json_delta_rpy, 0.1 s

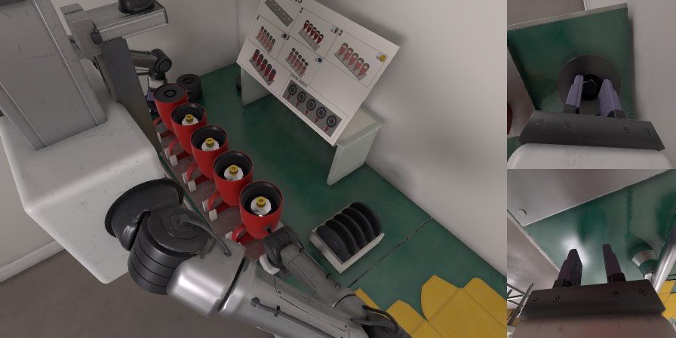R 279 -240 801, 0 0 -100, 99 -15 0, 36. L 325 693 825, -38 15 -91, 37 93 -1, 28. Base. Camera 19 -471 1691, 38 50 -78, 80 -59 0

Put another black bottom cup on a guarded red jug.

{"left": {"position": {"x": -0.7, "y": 0.2, "z": -3.1}}}
